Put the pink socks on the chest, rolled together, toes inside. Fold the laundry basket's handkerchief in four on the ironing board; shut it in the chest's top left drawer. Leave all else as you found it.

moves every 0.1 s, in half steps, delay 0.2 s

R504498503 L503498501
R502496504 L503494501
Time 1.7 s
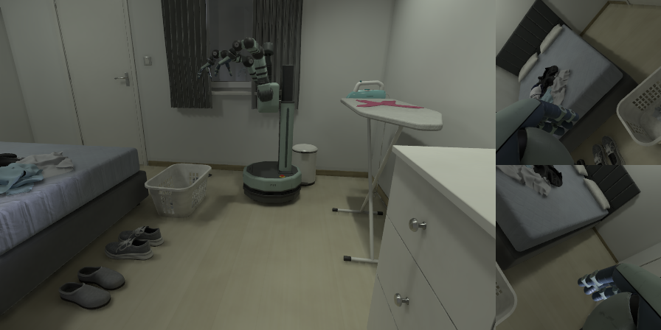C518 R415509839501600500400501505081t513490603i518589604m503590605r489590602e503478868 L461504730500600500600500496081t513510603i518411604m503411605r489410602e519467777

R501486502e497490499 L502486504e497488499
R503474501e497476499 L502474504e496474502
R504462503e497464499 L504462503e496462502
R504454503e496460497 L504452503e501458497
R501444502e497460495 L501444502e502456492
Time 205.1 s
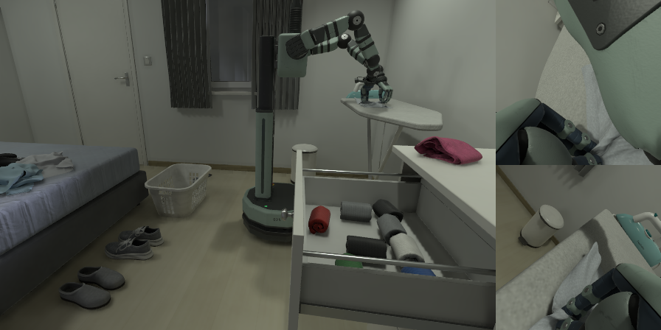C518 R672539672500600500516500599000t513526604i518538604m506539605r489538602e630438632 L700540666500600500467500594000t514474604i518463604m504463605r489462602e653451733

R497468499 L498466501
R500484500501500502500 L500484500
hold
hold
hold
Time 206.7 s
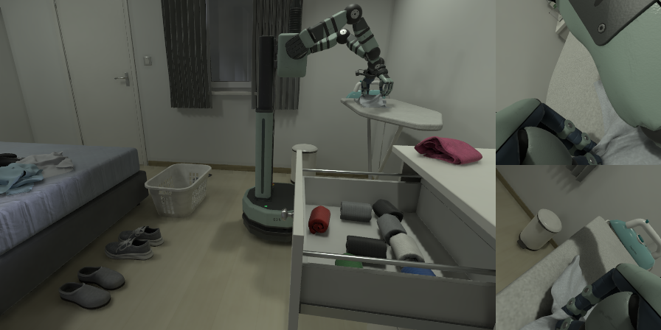C518 R672532672499600500516500599000t513527604i518538604m506539605r489538602e628433631 L699533667500600500476500597000t514474604i518463604m504463605r489462602e652447734

L488506499500536500500
L488510499500534500500
L491510500500530500500r500499500
L494508501500522500500t501485495i499502498m499498499r499493501
L496506500500514500500t500500499i500486502m499485501r499483501
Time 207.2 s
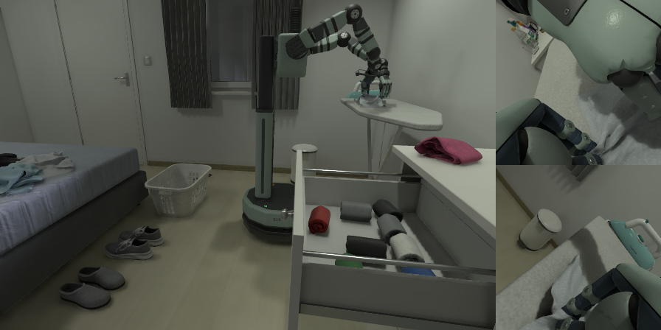C518 R672532672499600500516500599000t513527604i518538604m506539605r489538602e628433631 L697535666500600500508500600000t513474604i518463604m504463605r489462602e653453731

Lt499512500i500475502m499477501r498474501
L497500499t499516501i499475501m500475500r499477500
L498500501i499482500m500483500r501487499
L498500501t500506500i499492499
Lm500498500r502499499
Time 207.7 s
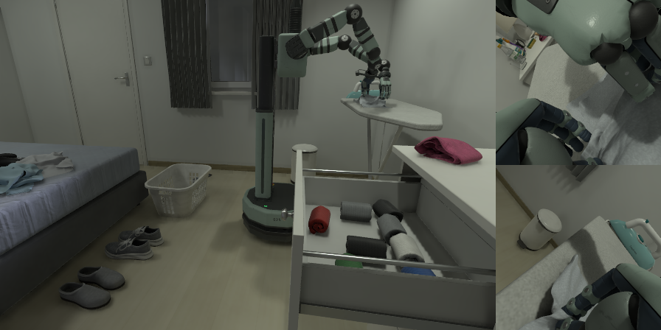C518 R672532672499600500516500599000t513527604i518538604m506539605r489538602e628433631 L697536666500600500517500599033t513484604i518439606m503439606r487436604e654456730

L500500500
L502502499
L506502499
L510502497
L510502497
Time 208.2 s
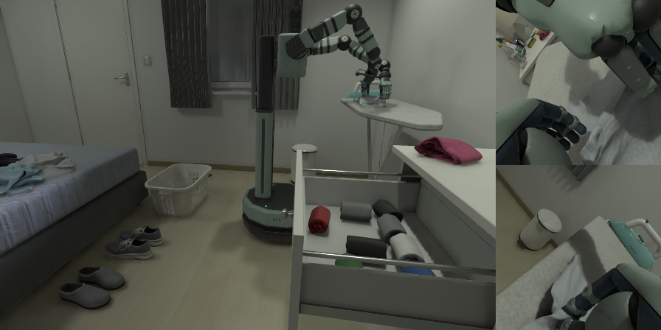C518 R672532672499600500516500599000t513527604i518538604m506539605r489538602e628433631 L698537666500600500516500599040t513487604i517434605m503434605r490434602e654457730

hold
hold
hold
L496502500
L496506500
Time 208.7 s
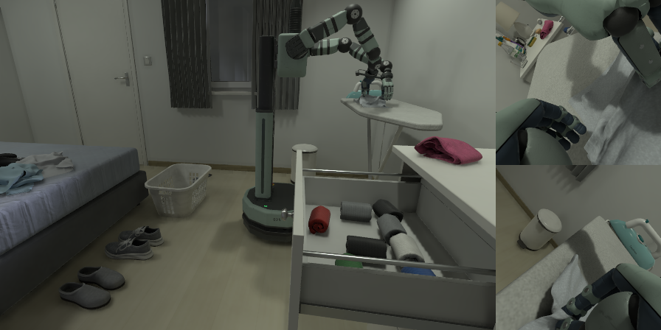C518 R672533672499600500516500599000t513527604i518538604m506539605r489538602e628433631 L700538665500600500516500599040t513487604i517434605m503434605r490434602e654460729

L496512500
L496516500
L496514500
L496508500
L496504500
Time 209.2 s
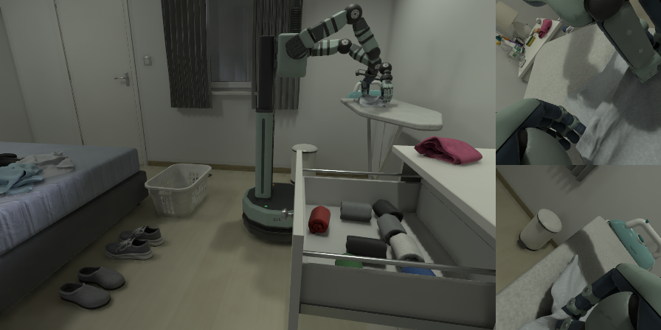C518 R672533672499600500516500599000t513527604i518538604m506539605r489538602e628433631 L699541665500600500516500599040t513487604i517434605m503434605r490434602e654462728

L496500500
hold
hold
Lt500496500i500503500m500504500r500504500
Lt500495500i500505500m500505500r500505500
Lt500495500m500505500r500505500
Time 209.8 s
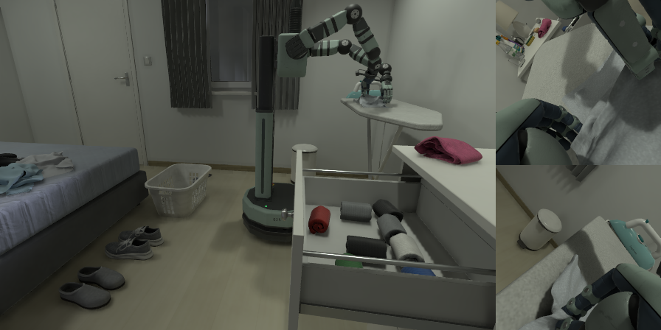C518 R672532672499600500516500599000t513527604i518538604m506539605r489538602e628433631 L699542665500600500516500599039t513487604i517434605m503435605r490435602e654462728

Lt500496500i500504500m500506500r500505500
Lt500496500i500504500m500506500r500505500
Li500504500m500506500r500505500
Lt500496500i500504500m500506500r500505500
Lt500496500i500504500m500506500r500505500
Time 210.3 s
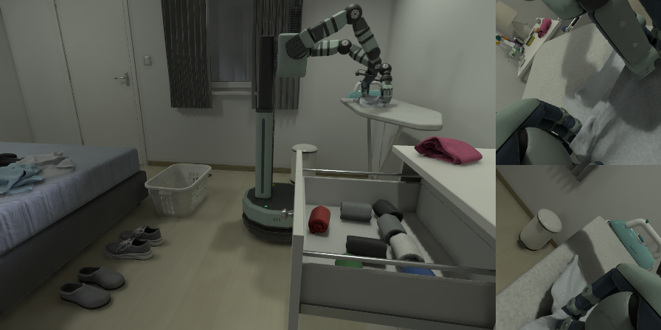C518 R672532672499600500516500599000t513527604i518538604m506539605r489538602e628433631 L699542665500600500516500599026t513481604i517441605m503443606r490442602e654462728

Lt500496500i500504500m500506500r500505500
Lt500496500i500504500m500506499r500506500
Lt500496500i500504500m500506499r500506500
Lt500496500i500504500m500506500r500506500
Lt500496500i500504500r500506500
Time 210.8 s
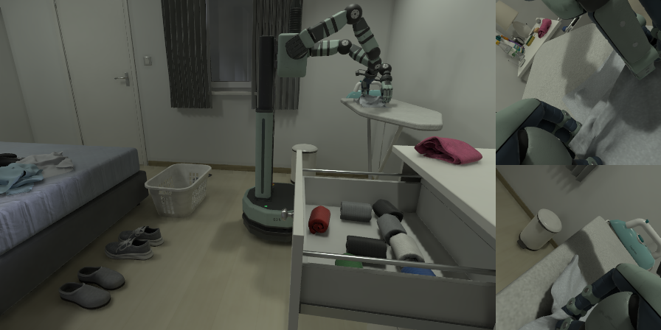C518 R672532672499600500516500599000t513527604i518538604m506539605r489538602e628433631 L699542665500600500516500599012t513475604i517447605m503453605r490451602e654462728

Lt500495500i500504500m500505500r500506500
Lt500495500i500504500m500506500r500506500
Lt500495500i500505500r500506499
Lt499495500i500505500
Lt499494500i500505500
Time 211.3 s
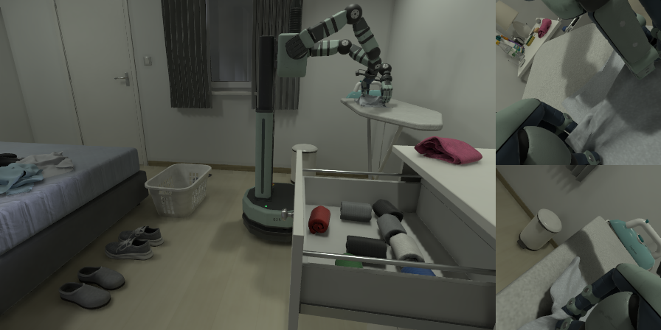C518 R672532672499600500516500599000t513527604i518538604m506539605r489538602e628433631 L699542665500600500516500599001t513470605i517453605m503459606r490460603e654462728

Lt499492499i500506499r500501500
Li500506498
Lt500491498i500504499m501504498
Lt501482494i499509497m501507496
Lt502474489i499514494m502510495
Lt503471487i498516493m502510494
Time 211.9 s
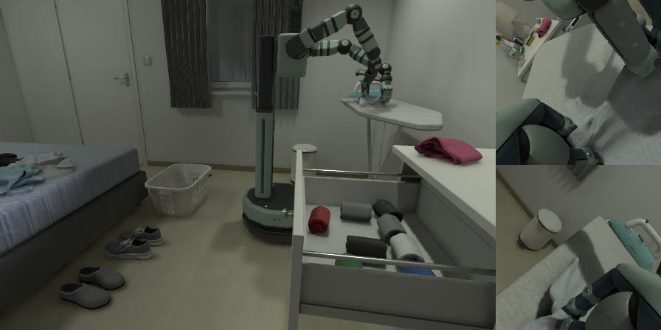C518 R672532672499600500516500599000t513527604i518538604m506539605r489538602e628433631 L699542665500600500516500599000t513469606i518455606m503459607r490462602e654462728

hold
Lt502472488
hold
hold
R497490499 L498482501t504477489
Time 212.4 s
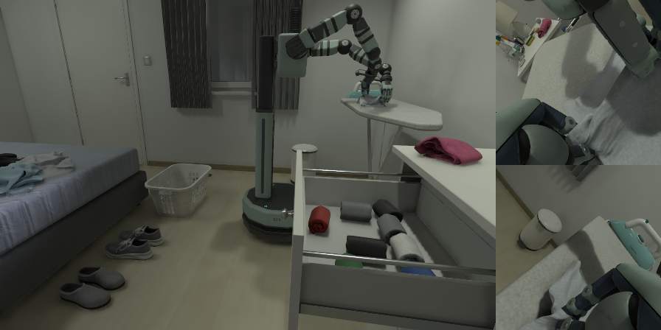C518 R672532672499600500516500599000t513527604i518538604m506539605r489538602e628433631 L699542665500600500516500599000t512462604i522456606m503464604r490462602e654462728

R496482497 L497464499
R494474494 L496444500
R496468493499500498500 L495436498
R496470493 L496440500
R495478496 L496456500
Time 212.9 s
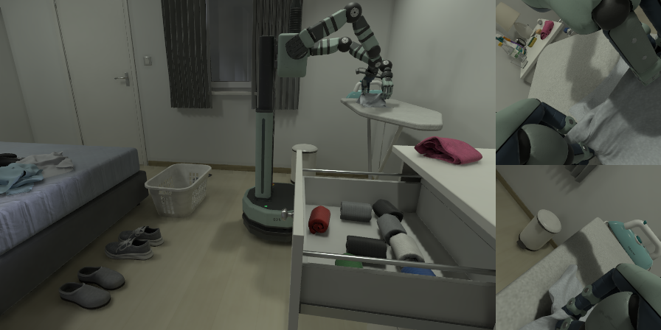C518 R671529671500600500516500599000t513527604i518538604m506539605r489538602e625429631 L699533665500600500516500599000t511461604i522456606m503463604r490462602e653455729

L498476501
hold
hold
R498498501
hold
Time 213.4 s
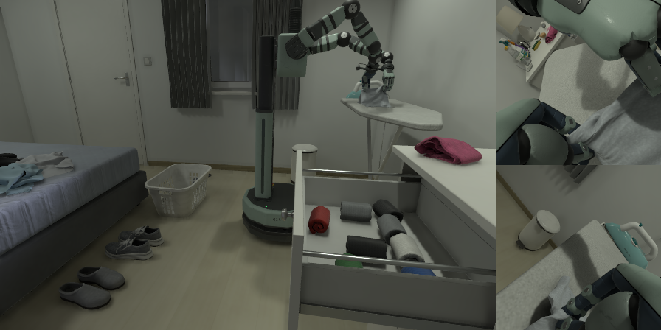C518 R671525670500600500516500599000t513527604i518538604m506539605r489538602e624428630 L699525664500600500516500599000t511461604i522456606m503463604r490462602e652451730

hold
hold
R498498501
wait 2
R494480489 L494480489
R491460475 L491460475
R488442456 L487442459
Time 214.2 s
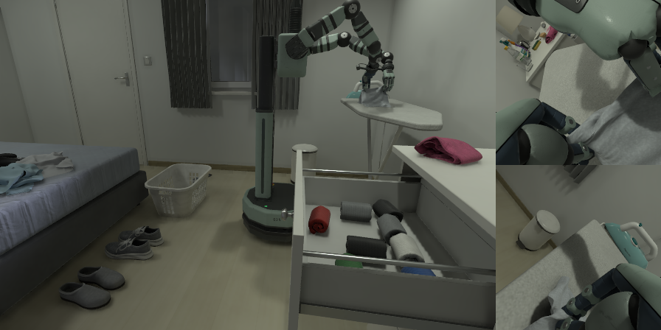C518 R671525670500600500516500599000t513527604i518538604m506539605r489538602e623426630 L699525664500600500516500599000t511461604i522456606m503463604r490462602e652451729

R485432442 L483434448501498497500
R483430434 L483432439
R483436434 L483436434500500500500
R488450443 L486450444
R491464457 L489464458
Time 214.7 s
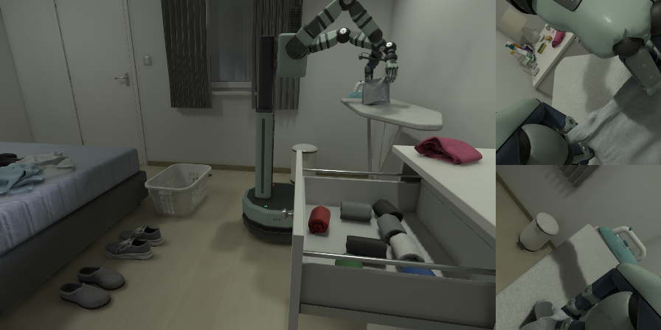C518 R668508656501600500516500599000t513527604i518538604m506539605r489538602e612416621 L696510651501600500515500599000t511461604i522456606m503463604r490462602e648446720

R495480478 L493480479
hold
hold
hold
hold
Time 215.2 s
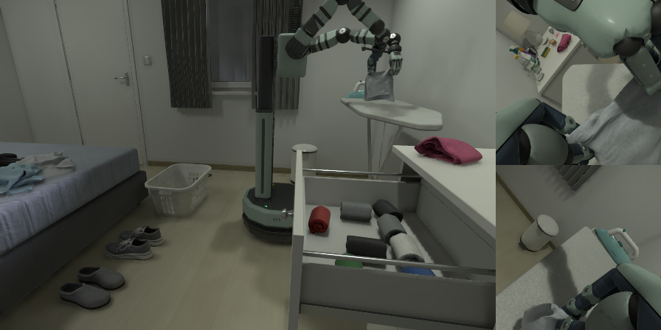C518 R667502648500600500516500599000t513527604i518538604m506539605r489538602e609415618 L695503643500600500516500599000t511461604i522456606m503463604r490462602e647447716

hold
hold
hold
hold
hold
